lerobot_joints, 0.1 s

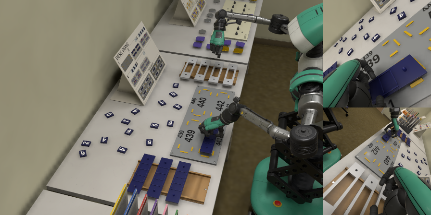R joints 96 56 -73 80 119 -90 -71, 545 -252 908, -2 -1 -100, -11 99 -1, 30, tips 16 16 107, 16 77 107, 6 44 74, -10 40 66, -21 39 60. L joints 81 91 -81 132 52 -55 54, 464 306 805, 0 0 -100, -100 0 0, 25, tips 17 -20 107, 17 -74 108, 6 -45 63, -10 -43 57, -22 -41 51. Torso joints 158. Base. Camera 274 1651 2023, 24 -75 -62, -95 -30 0
{"right_j1.pos": 96.1, "right_j2.pos": 56.1, "right_j3.pos": -72.5, "right_j4.pos": 79.7, "right_j5.pos": 118.8, "right_j6.pos": -89.6, "right_j7.pos": -70.5, "right_grip.pos": 31, "right_thumb_x.pos": 15.8, "right_thumb_y.pos": 15.9, "right_thumb_z.pos": 106.9, "right_index_x.pos": 16.0, "right_index_y.pos": 77.4, "right_index_z.pos": 107.2, "right_middle_x.pos": 6.1, "right_middle_y.pos": 43.8, "right_middle_z.pos": 74.3, "right_ring_x.pos": -9.7, "right_ring_y.pos": 40.0, "right_ring_z.pos": 66.1, "right_little_x.pos": -20.8, "right_little_y.pos": 39.1, "right_little_z.pos": 59.5, "left_j1.pos": 81.2, "left_j2.pos": 91.2, "left_j3.pos": -80.6, "left_j4.pos": 132.4, "left_j5.pos": 51.9, "left_j6.pos": -54.9, "left_j7.pos": 53.9, "left_grip.pos": 26, "left_thumb_x.pos": 16.5, "left_thumb_y.pos": -19.5, "left_thumb_z.pos": 106.9, "left_index_x.pos": 16.7, "left_index_y.pos": -74.2, "left_index_z.pos": 107.9, "left_middle_x.pos": 6.1, "left_middle_y.pos": -44.8, "left_middle_z.pos": 62.8, "left_ring_x.pos": -10.0, "left_ring_y.pos": -42.7, "left_ring_z.pos": 56.6, "left_little_x.pos": -21.9, "left_little_y.pos": -41.4, "left_little_z.pos": 51.4, "t1.pos": 158.3, "forward.pos": 0.0, "left.pos": 0.0, "turn_left.pos": 0.0}

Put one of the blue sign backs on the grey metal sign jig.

{"right_j1.pos": 96.1, "right_j2.pos": 56.1, "right_j3.pos": -72.5, "right_j4.pos": 79.7, "right_j5.pos": 118.7, "right_j6.pos": -89.6, "right_j7.pos": -70.5, "right_grip.pos": 31, "right_thumb_x.pos": 15.7, "right_thumb_y.pos": 15.6, "right_thumb_z.pos": 106.7, "right_index_x.pos": 15.8, "right_index_y.pos": 77.5, "right_index_z.pos": 107.2, "right_middle_x.pos": 6.1, "right_middle_y.pos": 43.9, "right_middle_z.pos": 74.3, "right_ring_x.pos": -9.7, "right_ring_y.pos": 40.0, "right_ring_z.pos": 66.1, "right_little_x.pos": -20.5, "right_little_y.pos": 39.2, "right_little_z.pos": 59.7, "left_j1.pos": 80.8, "left_j2.pos": 91.5, "left_j3.pos": -80.9, "left_j4.pos": 132.3, "left_j5.pos": 51.0, "left_j6.pos": -54.1, "left_j7.pos": 54.8, "left_grip.pos": 10, "left_thumb_x.pos": 16.8, "left_thumb_y.pos": -30.4, "left_thumb_z.pos": 103.8, "left_index_x.pos": 17.6, "left_index_y.pos": -64.1, "left_index_z.pos": 103.9, "left_middle_x.pos": 6.1, "left_middle_y.pos": -44.8, "left_middle_z.pos": 62.7, "left_ring_x.pos": -10.0, "left_ring_y.pos": -42.6, "left_ring_z.pos": 56.8, "left_little_x.pos": -21.4, "left_little_y.pos": -41.3, "left_little_z.pos": 51.9, "t1.pos": 158.3, "forward.pos": 0.0, "left.pos": 0.0, "turn_left.pos": 0.0}
